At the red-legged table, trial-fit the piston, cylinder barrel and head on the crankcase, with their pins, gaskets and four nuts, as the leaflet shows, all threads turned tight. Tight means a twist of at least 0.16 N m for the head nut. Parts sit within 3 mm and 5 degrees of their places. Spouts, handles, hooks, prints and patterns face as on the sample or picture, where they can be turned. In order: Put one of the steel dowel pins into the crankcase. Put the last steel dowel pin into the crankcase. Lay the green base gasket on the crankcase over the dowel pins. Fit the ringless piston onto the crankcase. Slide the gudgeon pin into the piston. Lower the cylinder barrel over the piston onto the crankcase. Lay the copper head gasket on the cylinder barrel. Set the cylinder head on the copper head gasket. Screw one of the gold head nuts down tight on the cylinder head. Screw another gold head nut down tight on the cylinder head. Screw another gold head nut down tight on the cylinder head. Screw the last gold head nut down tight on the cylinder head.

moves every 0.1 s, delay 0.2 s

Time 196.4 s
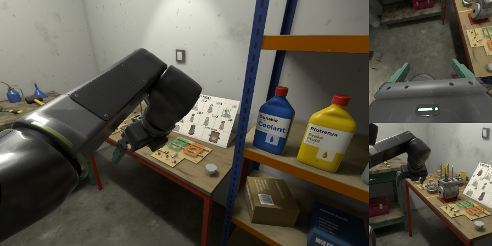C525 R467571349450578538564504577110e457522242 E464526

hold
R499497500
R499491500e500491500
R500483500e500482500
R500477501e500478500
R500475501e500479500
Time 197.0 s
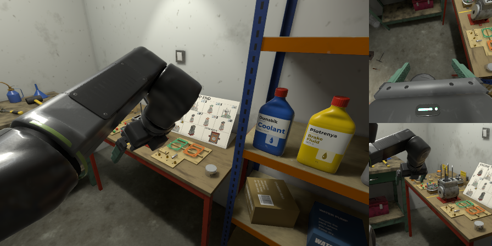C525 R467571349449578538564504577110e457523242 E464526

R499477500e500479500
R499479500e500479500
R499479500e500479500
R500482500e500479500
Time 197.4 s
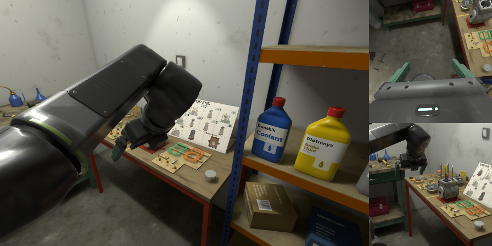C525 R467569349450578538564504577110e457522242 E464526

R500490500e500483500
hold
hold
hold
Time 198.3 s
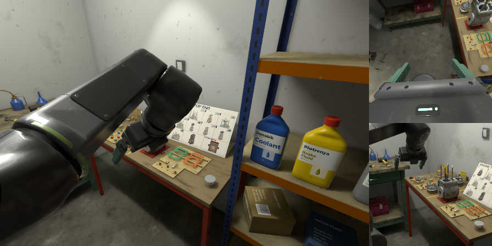C525 R467571349449578538564504577110e457522242 E464526

B519506479
B526509472
B532511465
B537512458
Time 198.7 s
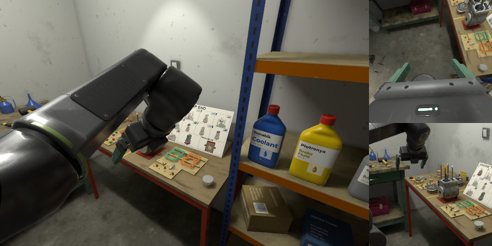C525 R467571349449578538564504577110e458522241 E464526

B542513451
B548514446
B553516441
B557517437
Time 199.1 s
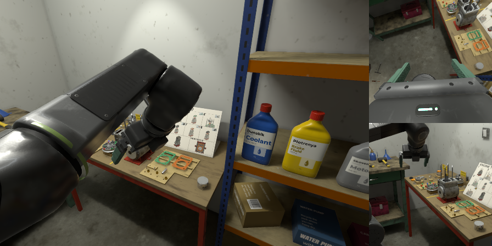C525 R467571349449578538564504577110e459522240 E464526

B560518432
B563518429
B566518426
B568519424
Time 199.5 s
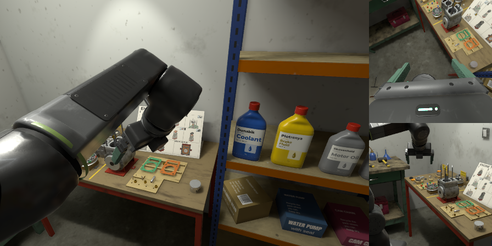C525 R467571349449578538564504577110e460522240 E464526

B569520422
B569520421
B569519422
B569519423
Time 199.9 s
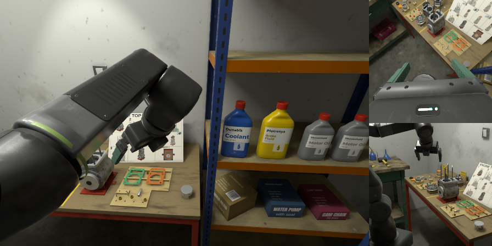C525 R467571349449578538564504577110e461522239 E464526

B568519424
B566519426
B563518429
B560517432
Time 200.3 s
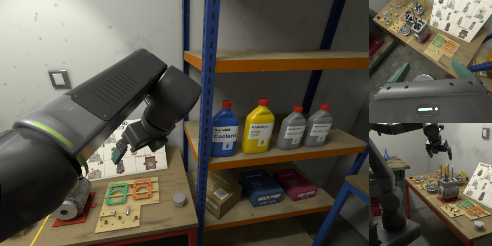C525 R467571349450578538564504577110e461522239 E464526

B557517436
B552516441
B547515446
B542513452
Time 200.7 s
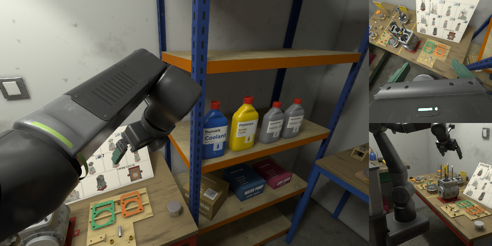C525 R467571349450578538564504577110e460522240 E464526

B537512458
B531510465
B525508471
B519506478
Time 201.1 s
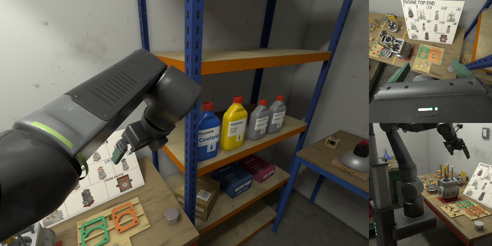C525 R467571349450578538564504577110e457522242 E464526

B513504486
B506502494
hold
hold
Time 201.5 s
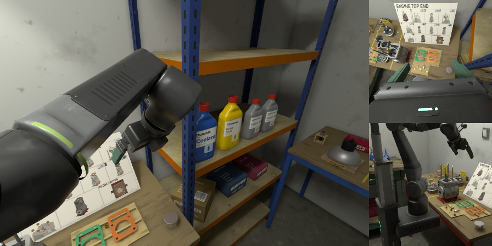C525 R467571349450578538564504577110e458522241 E464526

E504502
E523510
E553524
E587539
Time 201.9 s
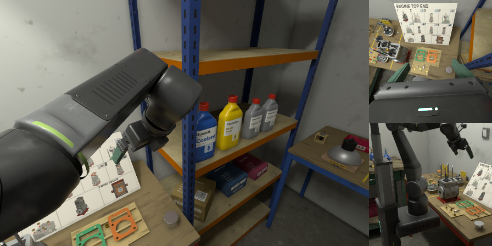C526 R468571349450578538565504576110e457522242 E465526

E612551
E623555
E615552
E592541
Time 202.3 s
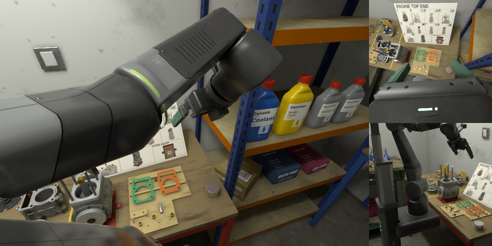C535 R515567353467578554588504548110e466518257 E486536

E557526
hold
hold
hold
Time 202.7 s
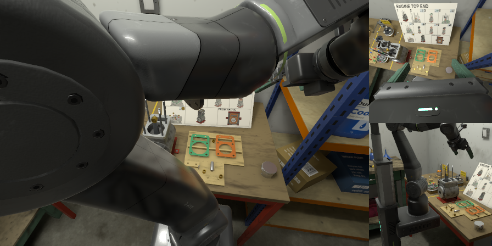C545 R560563340489578562599504512110e480514269 E507545

hold
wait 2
R498503503499494496460
R496505506499486492460
R493508509499479488460
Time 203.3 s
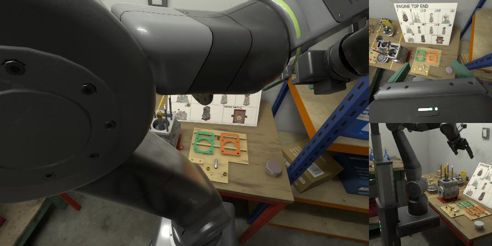C545 R563563339490578562599504510110e481514270 E509546

R492510511499475485500
R491510511499473485460
R490510510499472485460
R490510510500472485460
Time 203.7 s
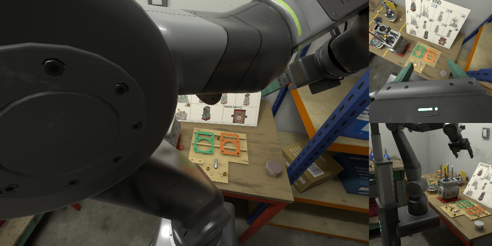C545 R560566342487581558592488538080e484513268 E509546

R489509510500472486460
R489509510500471486461
R489510509501471486500
R489509509501471487500
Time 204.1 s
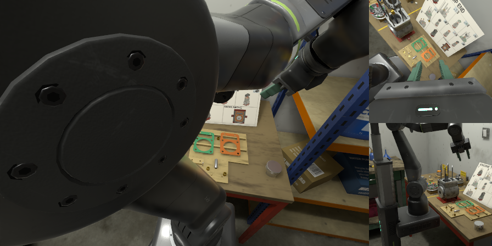C545 R556570346482585550563471572033e488513266 E509546

R489508509501471487500
R489508509502471487500
R489508508502471488500
R488507508502471488500
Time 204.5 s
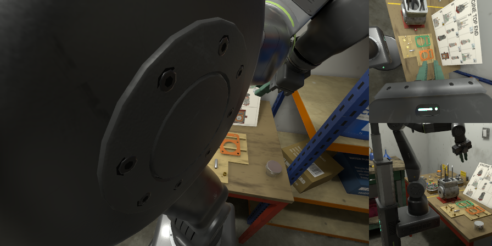C545 R551574350479588543519461590016e492512266 E509546

R488507508502470488500
R488507507502470489500
R488507507502471489500
R487506507502471489500
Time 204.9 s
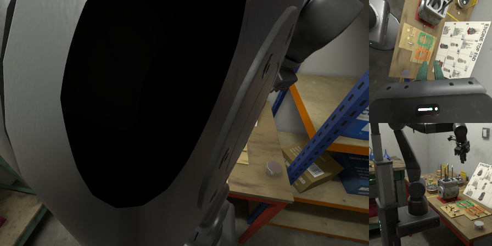C545 R546577353479591537477459588016e496512265 E509546

R487506507502470489500
R488506507503470490500
R488505506503470490500
R487505505502470490500
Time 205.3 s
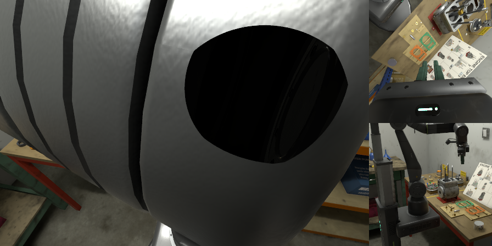C545 R540581357480594529430466563016e499511265 E509546

R487505505502469491500
R487505506503469491500
R487504505503470491500
R487503504503470491500
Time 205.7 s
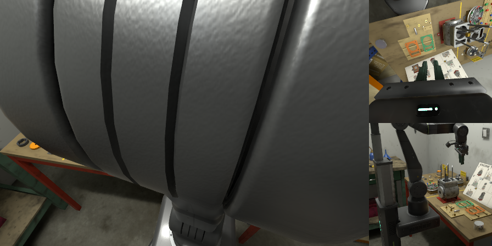C545 R535583359482596523406476523016e502511265 E509546

R487503505503470492500
R487503505502469492500
R487503504502469492500
R486503504503470492500
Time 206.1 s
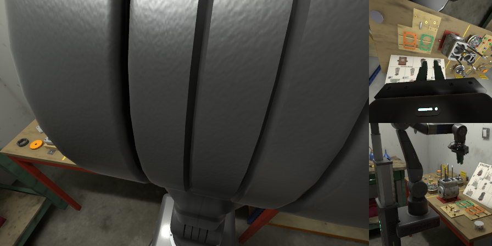C545 R529585361485597520403489477016e505511265 E509546

R486502504503470492500
R486501503502469492500
R487502503502469492500
R487502503503469493500
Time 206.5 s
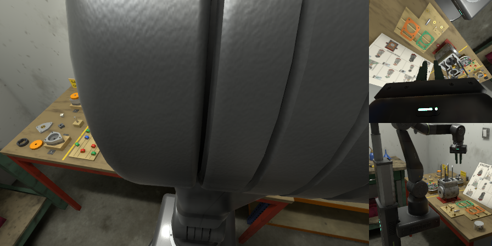C545 R523586363489598517424502435016e507511265 E509546

R486501502502469493500
R486500502502469492500
R486500503502469493500
R486500502502470493500
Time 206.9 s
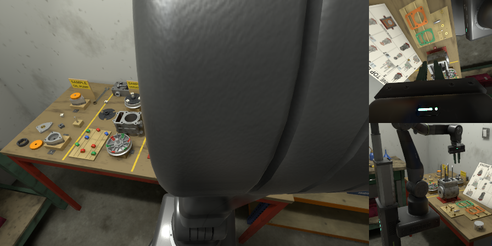C545 R517587364493599515462511408016e510511266 E509546

R485500502502470493500
R485500502502469493500
R486500501502469493500
R486500501502469493500
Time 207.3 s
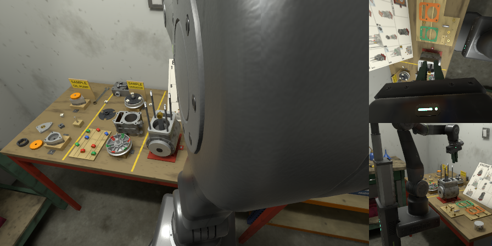C545 R511587365497599516509516402016e512511266 E509546

R485499501502469492500
R485499501502469492500
R485499500502469493500
R485499500502469493500
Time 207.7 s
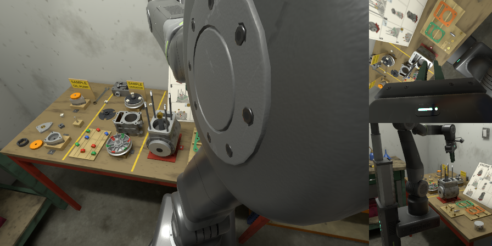C545 R505587366501598518555514418016e515511266 E509546

R485499500501470492500
R485499500501471492500
R487498500501474493500
R490498499501481495500
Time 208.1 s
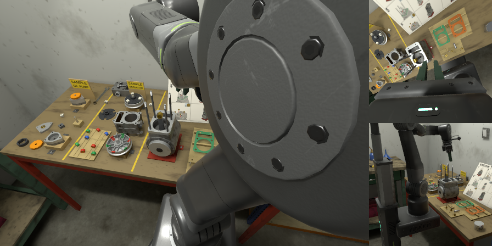C545 R498586366503598521587507452016e517511266 E509546

R494499499501488497500
R498500500500494499500
hold
hold
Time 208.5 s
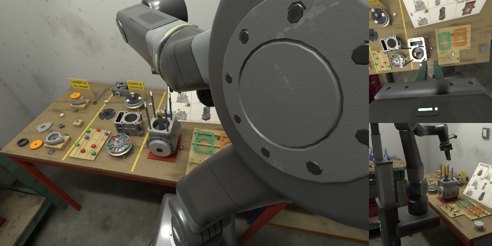C545 R494585366505597524598500480016e519511266 E509546

hold
R500500500
R500502500
R503510497
R506520494499500500500
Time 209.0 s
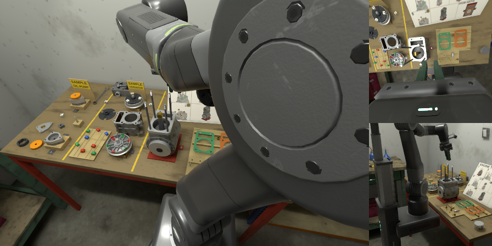C545 R494586366504597523598500482016e519511266 E509546

R511533490498500500500
R514543488498500501500
R515547487498500501500
R515548486497500500500
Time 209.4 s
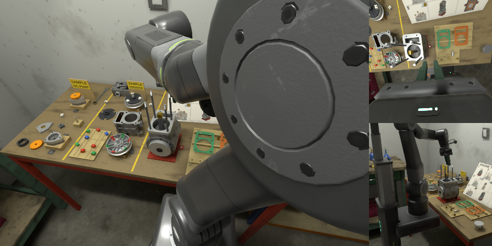C545 R497597362504598521598500482016e518511266 E509546

R515549486497500500500
R515548486497500501500
R515548486
R515548486498500500500
